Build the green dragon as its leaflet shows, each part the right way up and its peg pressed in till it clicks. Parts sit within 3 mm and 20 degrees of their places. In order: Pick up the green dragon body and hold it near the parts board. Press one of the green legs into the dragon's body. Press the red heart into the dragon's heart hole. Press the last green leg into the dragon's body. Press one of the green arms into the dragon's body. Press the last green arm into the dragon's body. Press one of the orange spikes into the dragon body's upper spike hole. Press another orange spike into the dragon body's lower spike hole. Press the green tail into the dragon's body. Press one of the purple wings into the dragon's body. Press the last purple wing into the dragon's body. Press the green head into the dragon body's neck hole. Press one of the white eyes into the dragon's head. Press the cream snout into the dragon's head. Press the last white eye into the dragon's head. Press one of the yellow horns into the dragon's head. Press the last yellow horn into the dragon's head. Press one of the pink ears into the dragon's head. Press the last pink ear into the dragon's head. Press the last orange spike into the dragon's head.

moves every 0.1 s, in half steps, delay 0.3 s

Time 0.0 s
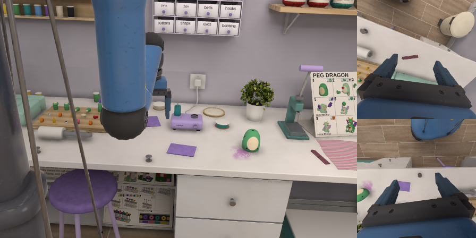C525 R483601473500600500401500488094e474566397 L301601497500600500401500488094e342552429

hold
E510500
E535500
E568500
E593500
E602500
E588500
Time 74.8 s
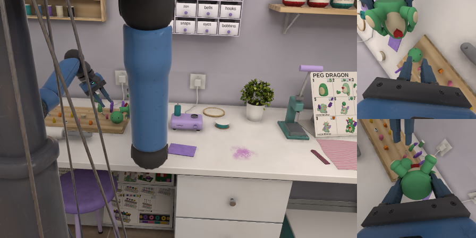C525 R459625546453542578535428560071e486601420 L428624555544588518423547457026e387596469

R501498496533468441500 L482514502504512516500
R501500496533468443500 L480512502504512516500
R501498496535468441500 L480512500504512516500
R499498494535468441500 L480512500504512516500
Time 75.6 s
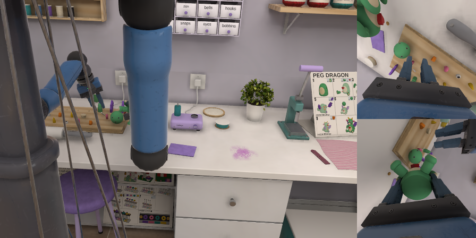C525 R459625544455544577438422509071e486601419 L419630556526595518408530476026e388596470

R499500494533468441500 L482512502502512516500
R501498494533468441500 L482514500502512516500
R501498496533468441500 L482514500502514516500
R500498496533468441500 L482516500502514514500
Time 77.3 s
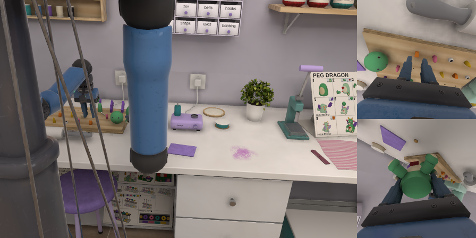C525 R460626542458546578438548438072e486601416 L408640557501598517400500506026e389596470

L500530498
L500520500500500498474
L500508500
hold
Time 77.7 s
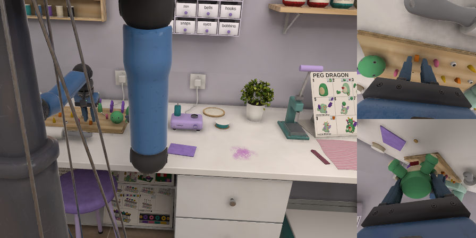C525 R460626542458546578438548438071e486601416 L408645557501599517400500505026e389596469

hold
hold
hold
hold
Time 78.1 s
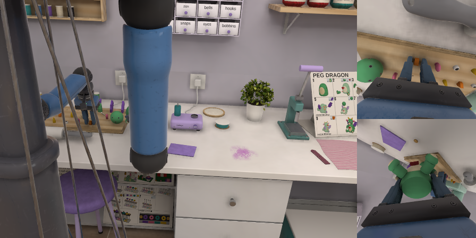C525 R460626542458546578438548438071e486601416 L408648557502599517400501505016e389596469

L500494498
L500484498
L500472500
L502464500498498498500
L512460499495492493500
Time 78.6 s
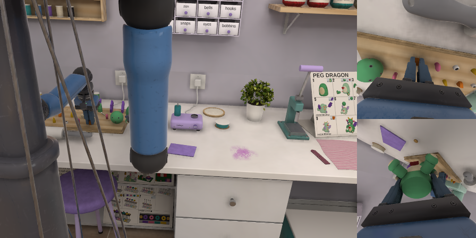C525 R460626542458546578438548438071e486601416 L408648557502599517400501505011e389596469

L526458499490488483500
L542462497482480470500
L556464497475474461500
L566464496466472456500
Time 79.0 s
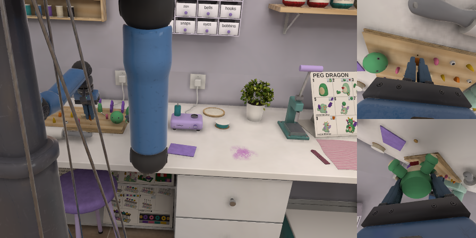C525 R460626542458546578438548438071e486601416 L410641557504599516400503503011e389595471

L572458495462470452500
L574454493460470453500
L572454493458470455500
L565458492459474459500
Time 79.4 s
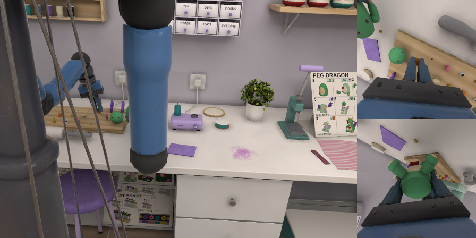C525 R460626542458546578438548438071e486601416 L421632556529596500406528482011e389592479

L559464491462478466500
L551480490471484475500
L543494489482492484500
L531504490493496493500
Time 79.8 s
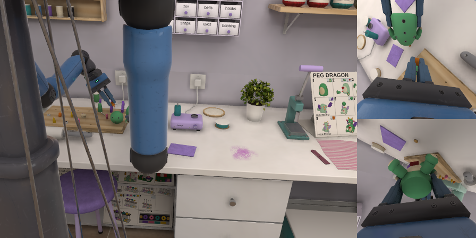C525 R460626542458546578438548438071e486601416 L437623555560578482426546451011e389588487

L517506492
L507504495
L502500498500500500500
hold
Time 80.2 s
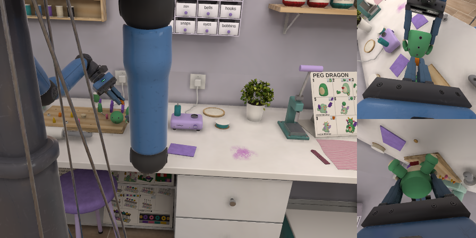C525 R460626542458546578438548438071e486601416 L446621553571567476436546438011e390587488

hold
L504504498
L507508495
L509508493
L509508493
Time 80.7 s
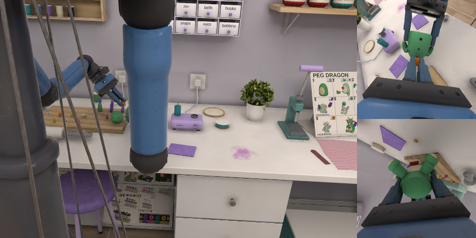C525 R460626542458546578438548438071e486601416 L447621552571567476436546438011e391587487

L507506495
L505504495
L504502498
hold
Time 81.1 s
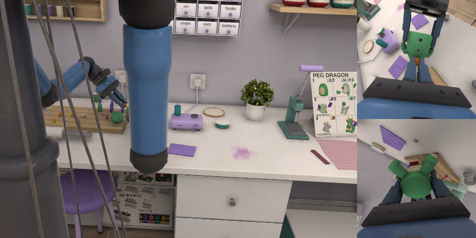C525 R460626542458546578438548438071e486601416 L449623551571567476436546438011e391588487

hold
hold
L503500496
L507502493
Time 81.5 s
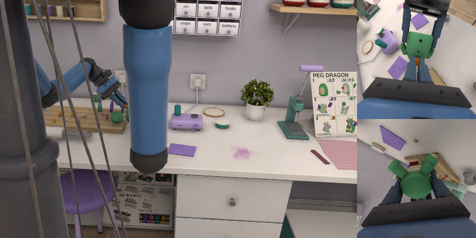C525 R460626542458546578438548438071e486601416 L450624551571567477436546438011e392588486

L511502489
L512500486
L516500482
L518500480
L520500479
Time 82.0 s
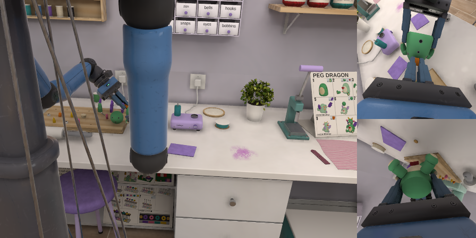C525 R460626542458546578438548438071e486601416 L451625550571567477436546438011e392588485

L521500477
hold
hold
hold
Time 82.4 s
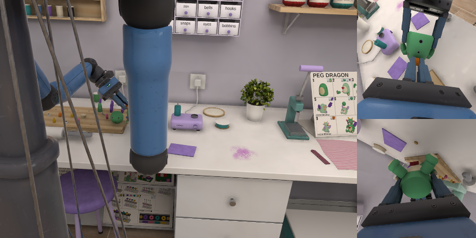C525 R461626541458546578438548438072e486601415 L452624549570568479436546438011e392589484

L509500489496504497500
L502500498498502498500
L496500502500500500500
L493498505500498500512
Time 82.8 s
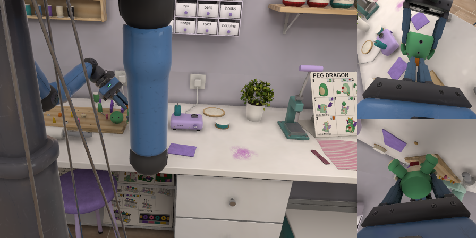C525 R461626540458546578438548438072e486601414 L452624549570568479436546438011e392589483

L494498503
L498500500500500500500
hold
hold
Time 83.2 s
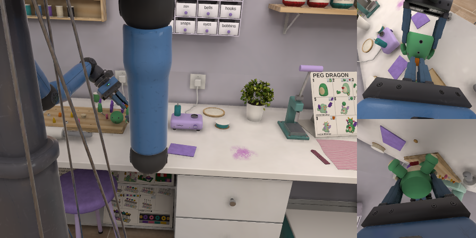C525 R460626542457546578438548438072e486601416 L451624550570569480437546437011e392589484

L500498500
hold
L494494503
L485488506
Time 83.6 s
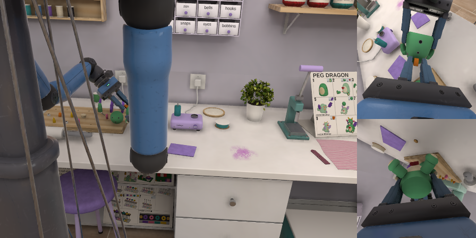C525 R460626542458546578438548438072e486601416 L451624550570569480437546438023e392589484

L471480512502500502500
R498496498 L460476517504502501500
R496496499502498498500 L444484523509506505500
R494496499 L429496527513508510503
R492494501501500496500 L415510529520512518500
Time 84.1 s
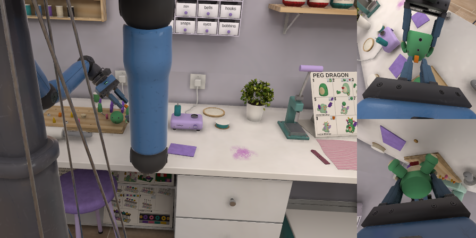C525 R460626542458546578438548438072e486601416 L447622552570569480437546438023e391589485

R490492499501500496500 L407518530527516523500
R490492499501500496500 L401522528529518527500
R490492499501500494500 L399524529528518529500
R490492499501500494500 L401526528526518529500
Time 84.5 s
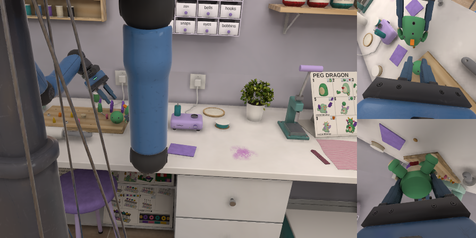C525 R459626542458546578439550438071e486601416 L432621557563576484429547447023e387587488

R490492499501500496500 L401524528526520529500
R490492499503498496500 L399524529524520531500
R490492499503498494500 L399524527522520534500
R490492499501500494500 L397526527523522535500
